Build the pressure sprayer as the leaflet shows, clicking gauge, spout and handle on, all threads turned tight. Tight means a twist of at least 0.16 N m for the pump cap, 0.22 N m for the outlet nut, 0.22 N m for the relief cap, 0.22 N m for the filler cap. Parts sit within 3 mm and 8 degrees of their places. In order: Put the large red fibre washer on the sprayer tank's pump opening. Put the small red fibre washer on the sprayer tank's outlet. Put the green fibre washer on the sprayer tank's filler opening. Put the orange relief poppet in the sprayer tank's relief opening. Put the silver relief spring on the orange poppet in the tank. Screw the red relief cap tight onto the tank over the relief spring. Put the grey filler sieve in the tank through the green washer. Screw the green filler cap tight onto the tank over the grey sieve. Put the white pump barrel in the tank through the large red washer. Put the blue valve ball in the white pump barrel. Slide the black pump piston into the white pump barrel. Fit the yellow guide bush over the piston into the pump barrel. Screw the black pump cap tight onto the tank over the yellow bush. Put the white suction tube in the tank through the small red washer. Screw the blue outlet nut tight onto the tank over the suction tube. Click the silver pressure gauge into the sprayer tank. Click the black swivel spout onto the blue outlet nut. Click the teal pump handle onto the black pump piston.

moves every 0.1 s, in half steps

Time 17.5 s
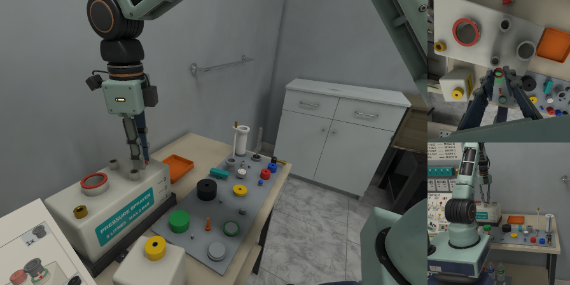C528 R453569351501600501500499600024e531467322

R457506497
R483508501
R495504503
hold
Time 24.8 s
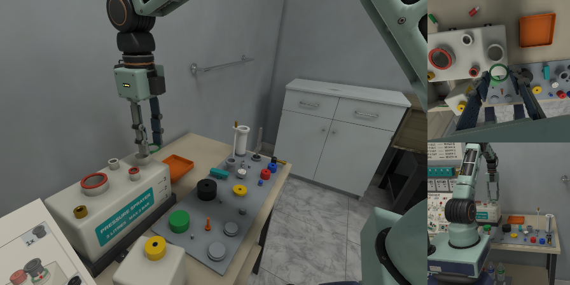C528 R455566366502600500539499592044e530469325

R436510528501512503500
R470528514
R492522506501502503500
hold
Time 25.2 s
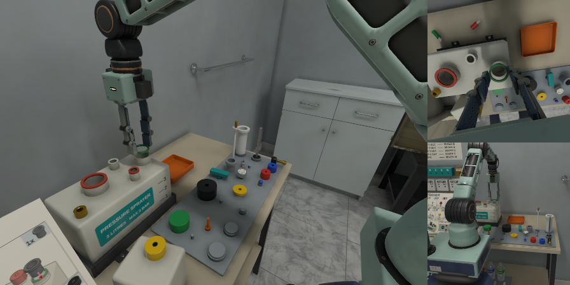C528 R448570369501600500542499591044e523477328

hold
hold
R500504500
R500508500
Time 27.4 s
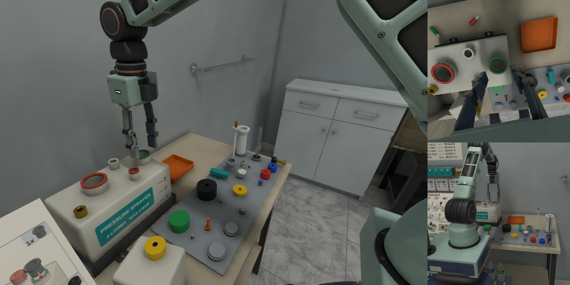C528 R454571366501600500542499591055e526474328

R583520451
R589538446
R590548447
R590552447499502497500
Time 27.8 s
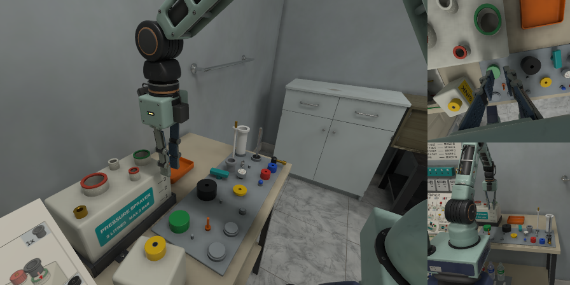C528 R473579355500600501543499590025e538463320

R588554448
R583556449
R578560454
R565560460
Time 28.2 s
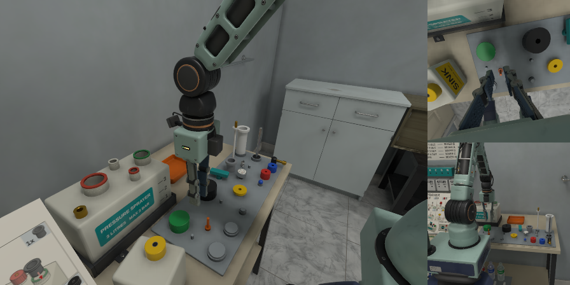C528 R491592344501600500543499590025e544458316

R542548474
R521534488
R508518496500500500500
hold
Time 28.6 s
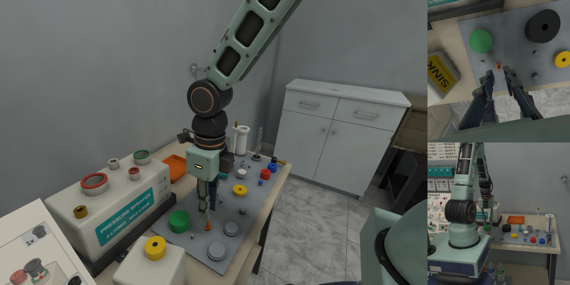C528 R496599341501600500543499590025e543458316

hold
hold
R499508502
R499518502
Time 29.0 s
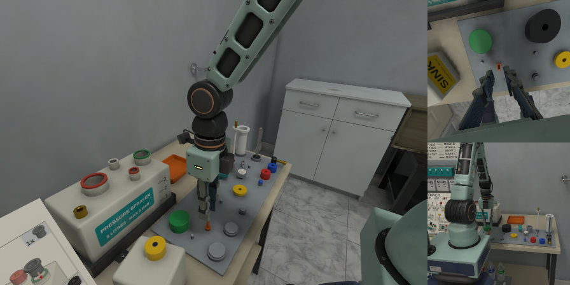C528 R496600341501600500543499590025e543459317

R499528502
R499534502
R500532500
R500526500
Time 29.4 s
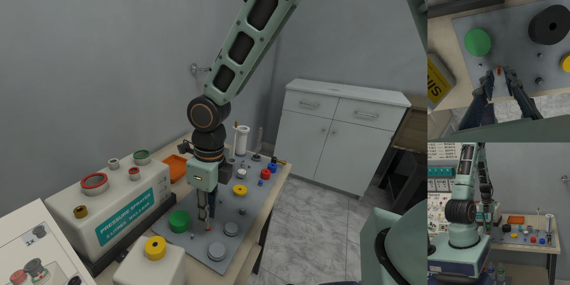C528 R496607341501600500543500590025e538462320

R500514500
R500506500
R500500500
hold
R500500500500500500475
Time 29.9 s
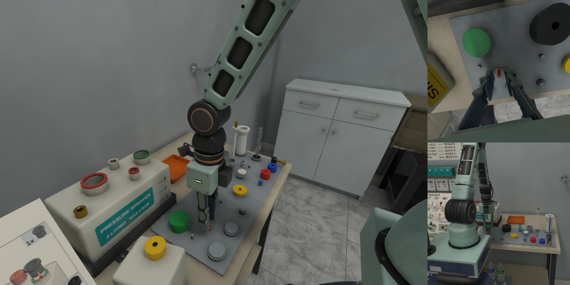C528 R496608342501600500543499590025e537463320

R500500500
hold
hold
hold
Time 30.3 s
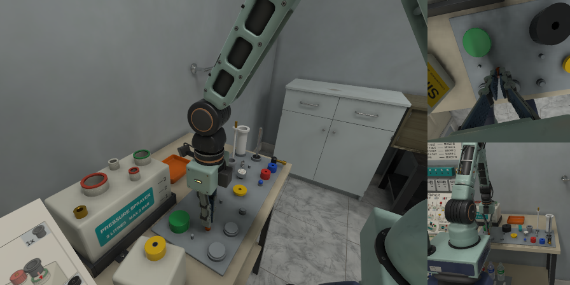C528 R496608342501600500543499590006e537463320

hold
hold
hold
R500484500
R498464499
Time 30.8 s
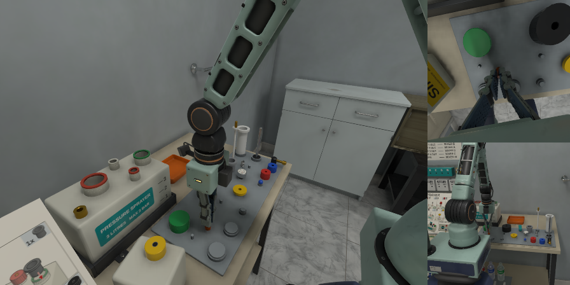C528 R495607342501600500543499590006e538462320

R493434502
R484412505
R470400509
R451398514
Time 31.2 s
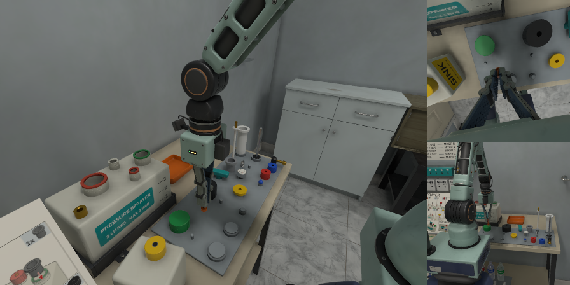C528 R492589343500600501543499590006e547456313

R435408519
R421420523
R407434527
R400446529
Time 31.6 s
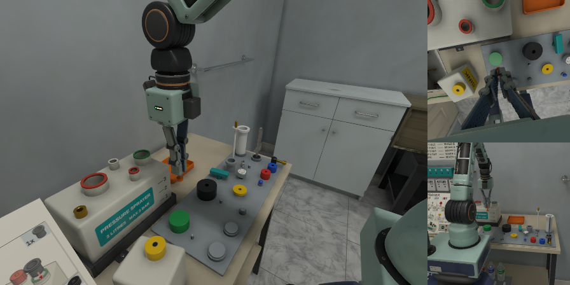C528 R475570348501600500543499590006e544457314

R395454532
R392460535
R390468534
R388478534
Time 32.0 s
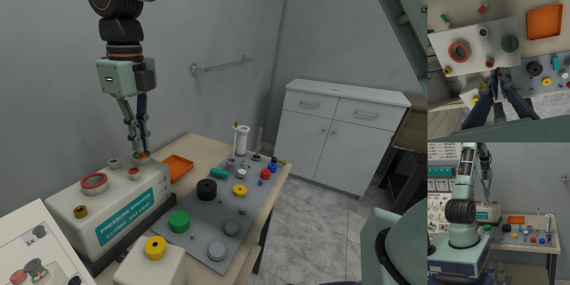C528 R452561355502600500543499590006e529468320

R395500532502498501500
R409520530
R440532518
R474534509
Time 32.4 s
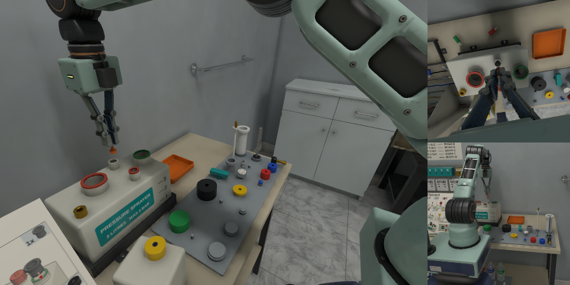C528 R433564361503600500543499590006e513486326

R493520502
R498508499499500502500
hold
hold
